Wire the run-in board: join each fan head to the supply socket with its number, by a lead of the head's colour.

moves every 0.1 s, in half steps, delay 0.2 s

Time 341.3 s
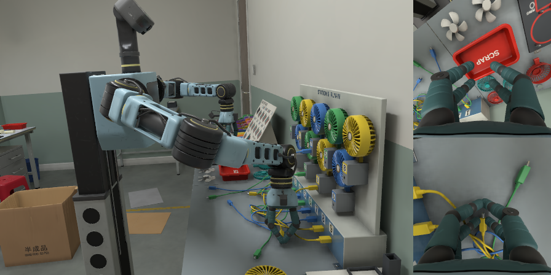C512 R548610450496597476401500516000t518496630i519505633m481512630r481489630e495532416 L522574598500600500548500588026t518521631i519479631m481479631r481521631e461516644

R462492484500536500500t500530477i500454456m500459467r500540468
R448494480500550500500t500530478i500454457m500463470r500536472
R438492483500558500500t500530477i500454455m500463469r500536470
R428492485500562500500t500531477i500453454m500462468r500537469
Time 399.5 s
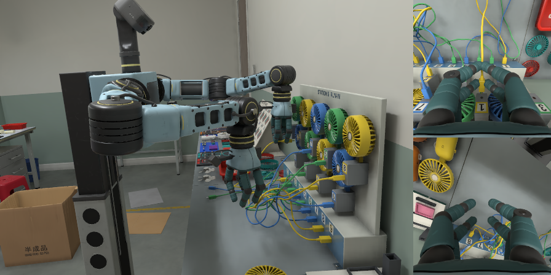C512 R521574439500600500452500588020t519482631i519518631m481518631r481482631e460516392 L564559524495600500500500600000t518504630i519495632m481489630r481510630e514516579

hold
L504500502500498500500
L512500502500496500500
L518502502
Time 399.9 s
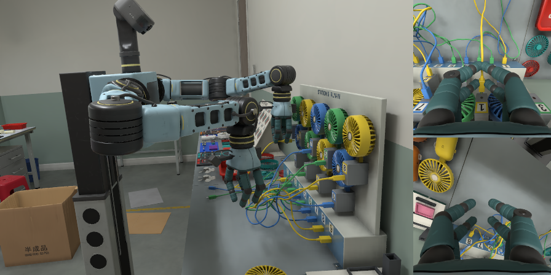C512 R521574439500600500452500588020t519482631i519518631m481518631r481482631e460516392 L564559524495600500500500600000t518504630i519495632m481489630r481510630e514516579

L520504502
L518506502
L516506502
L516506502
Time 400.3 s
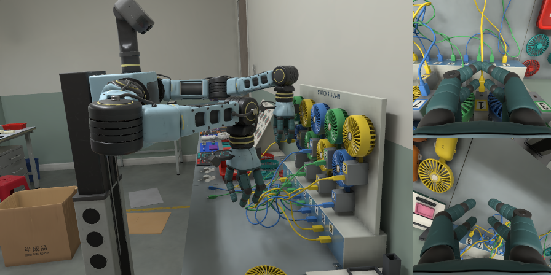C512 R521574439500600500452500588020t519482631i519518631m481518631r481482631e460516392 L566559524495600500498500600000t518504630i519495632m481489630r481510630e514515577

L516502502
L518502502
L518500502
hold
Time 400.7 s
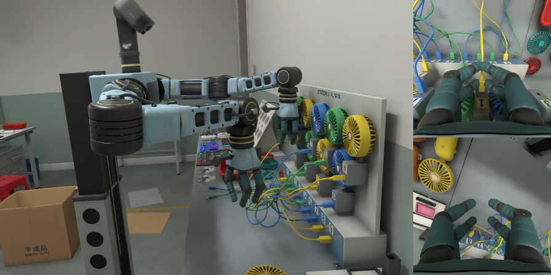C512 R521574439500600500452500588020t519482631i519518631m481518631r481482631e460516392 L569560524495600500498500600000t518504630i519495632m481489630r481510630e514515573

hold
hold
hold
L504500504
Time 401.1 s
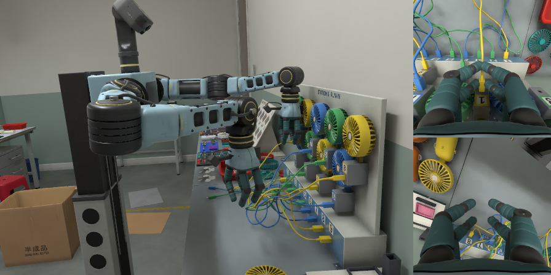C512 R521574439500600500452500588020t519482631i519518631m481518631r481482631e460516392 L571560524495600500498500600000t518504630i519495632m481489630r481510630e513514570

hold
hold
L498498502
L492498502
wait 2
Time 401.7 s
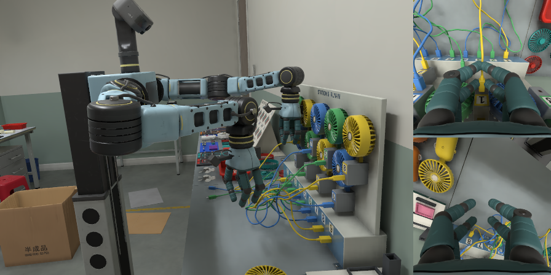C512 R521574439500600500452500588020t519482631i519518631m481518631r481482631e460516392 L571560524495600500498500600000t518504630i519495632m481489630r481510630e513514571

hold
hold
hold
L496498502t500470477i500545457m500543463r500457463
L498498502t500478485i500536471m500535475r500465475
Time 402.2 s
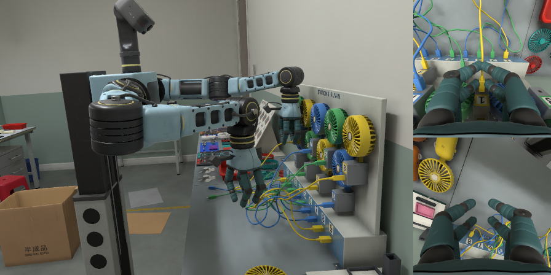C512 R521574439500600500452500588020t519482631i519518631m481518631r481482631e460516392 L571560524495600500498500600000t518504630i519495632m481489630r481510630e514515572

L500498502t500498496i500511491m500513493r500487493
Lt500512501i500490499m500495500r500505500
Lt500514501i500486500m500492501r500508501
Lt500513502i500485501m500492501r500508501
Lt500506501i500492501
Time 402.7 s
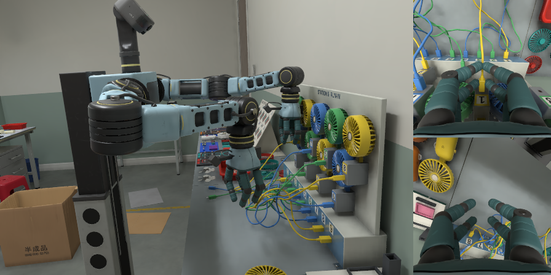C512 R521574439500600500452500588020t519482631i519518631m481518631r481482631e460516392 L571560524495600500498500600001t518510630i519492630m481487630r481513630e513514572

Lt500501500m500498500r500502500
L494494504
L490488504m500501500r500499500
L482478504
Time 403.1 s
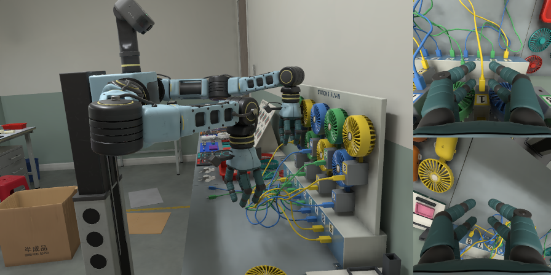C512 R521574439500600500452500588020t519482631i519518631m481518631r481482631e460516392 L571560524495600500498500600021t518519631i519482631m481481631r481519631e513514571

L468468502500496500500i500501500r500499500e502488526
L444462504500482498500t500495499i500507498m500507498r500493498
L416462511500464498500t500499500i500501500m500501500r500499500
L386468517500434496500t500495498i500508497m500509497r500491497e493504600
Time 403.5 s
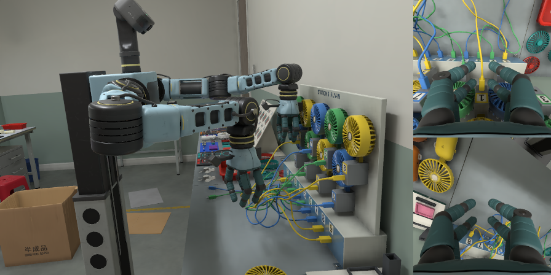C512 R521574439500600500452500588020t519482631i519518631m481518631r481482631e460516392 L568557524496600500497500600020t518518631i519482631m481482631r481518631e514514574

L364480525502406494500t500501501i500499501m500499501r500502501e487492610
L358502533502382496500i500498501m500498501r500502501e481488608
L364528541502368498500t500502501
L382558549500360502500
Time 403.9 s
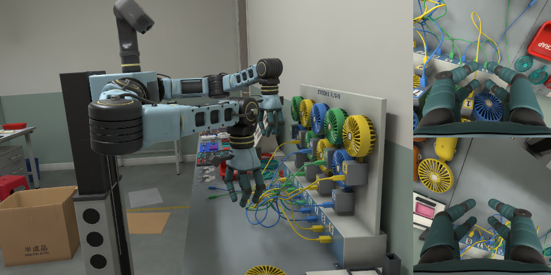C512 R521574439500600500452500588020t519482631i519518631m481518631r481482631e460516392 L552552526500600499463500593013t518515630i519486630m481487630r481514630e513514588

L400582555500358502500
L415598561500358504500
L421604563498358502500
L423606563498358502500e453550570
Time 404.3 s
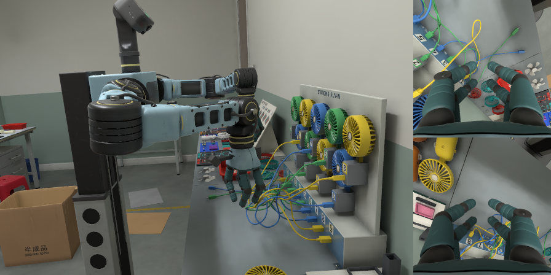C512 R521574439500600500452500588020t519482631i519518631m481518631r481482631e460516392 L535561533501600500411501545017t518517631i519484631m481484631r481516631e509516603

L425606563498358502500
L425606561500358502500
L427606561500360502500
L428604557500374502500
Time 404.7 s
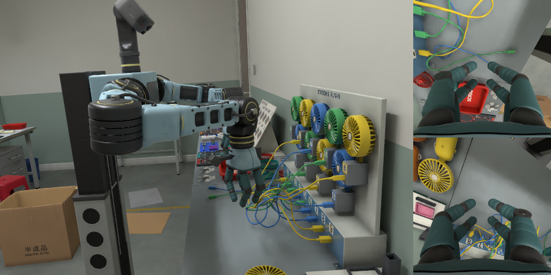C512 R521574439500600500452500588020t519482631i519518631m481518631r481482631e460516392 L523577542501600500404501471017t518517631i519483631m481484631r481516631e502524614

L432596553500394500500
L438586543500424500500
L448574534500452500500
L460556524
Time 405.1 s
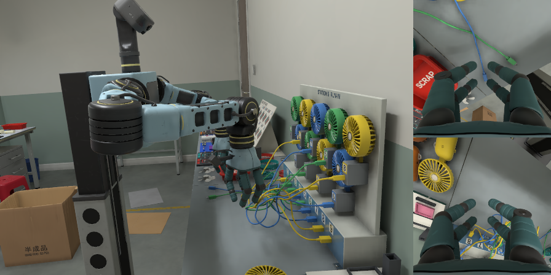C512 R521574439500600500452500588020t519482631i519518631m481518631r481482631e460516392 L513593551500600500442500418017t518517631i519483631m481484631r481516631e492532623

L472540514
L482524508
L490512504
hold
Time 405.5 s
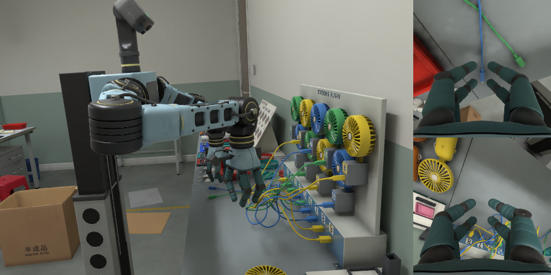C512 R521574439500600500452500588020t519482631i519518631m481518631r481482631e460516392 L507602554500600500455500411017t518517631i519483631m481484631r481516631e486536627

hold
L498500502
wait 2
L498516502500498498500
L498532502498496498500
L498544500
